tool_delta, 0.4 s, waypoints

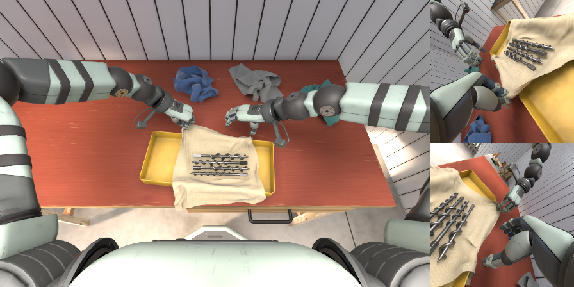R 79 556 349, -16 98 9, -93 -18 33, 68, tips 13 -1 105, 18 79 105, 3 80 106, -11 80 102. L -101 590 377, 1 100 8, -100 0 8, 0, tips 11 -34 104, 18 -40 105, 3 -42 106, -11 -38 102. Base. Head 0 62. Camera 1515, 0 88 47, 100 0 0

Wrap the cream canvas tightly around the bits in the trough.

R524506495505498530513t500490499i500510499m500509500r500509500 L500500500500500500501t508461474i495525485m502514492r500500500 B500500500 E501499
